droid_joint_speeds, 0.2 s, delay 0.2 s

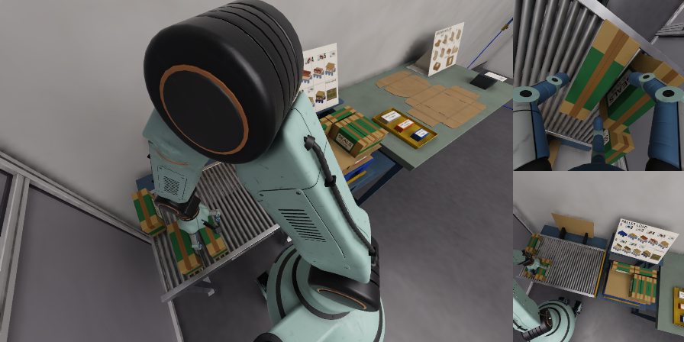R joints -37 24 127 -8 24 -47, 301 235 115, 0 1 -100, -2 100 1, 98, tips 0 -57 147, 50 28 147, -49 28 147. Torso joints 306. Base. Head -31 55. Camera 31 172 748, 49 -30 -82, -52 -85 0

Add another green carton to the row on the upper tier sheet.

[0.01, 0.22, -0.01, -0.09, -0.20, 0.08, 0.46, 0.000, 0.038, 0.000, -0.042, -0.024, 0.000, 0.040, -0.023, 0.000, 0.000, 0.000, 0.000, 0.00, 0.00, 0.00]
